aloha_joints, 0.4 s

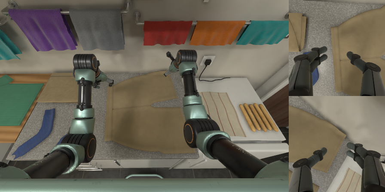R joints 36 -7 74 -2 -75 48, 722 -163 323, 56 9 -82, 59 -74 33, 50, tips 0 -34 145, 12 33 146, -12 33 146. L joints 27 -2 95 -1 -102 90, 604 228 318, 32 0 -95, 0 -100 0, 50, tips 0 34 145, 12 -32 147, -12 -32 147. Torso joints 888. Base. Head 0 54. Camera 128 0 879, 58 0 -81, 0 -100 0
[0.463, -0.026, 1.654, -0.023, -1.789, 1.570, 0.39, 0.000, 0.034, 0.145, 0.012, -0.032, 0.147, -0.012, -0.032, 0.147, 0.625, -0.125, 1.296, -0.038, -1.317, 0.844, 0.40, 0.000, -0.034, 0.145, 0.012, 0.033, 0.146, -0.012, 0.033, 0.146, 0.888, 0.000, 0.000, 0.000, -0.002, 0.949]

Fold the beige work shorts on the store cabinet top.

[0.548, -0.021, 1.537, -0.016, -1.733, 1.572, 0.40, 0.000, 0.035, 0.146, 0.012, -0.033, 0.147, -0.012, -0.033, 0.147, 0.624, -0.125, 1.275, -0.057, -1.202, 1.138, 0.40, 0.000, -0.034, 0.145, 0.012, 0.033, 0.146, -0.012, 0.033, 0.146, 0.888, 0.000, 0.000, 0.000, -0.002, 0.949]
